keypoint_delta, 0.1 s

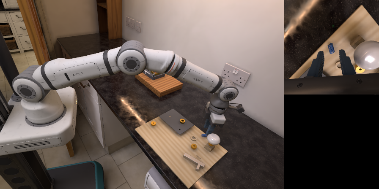R 342 569 516, 0 100 0, -7 0 -100, 30. Base. Camera 631, 4 60 80, 100 -7 0

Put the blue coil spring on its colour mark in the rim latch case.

R500502501499500499501500499 B500500500
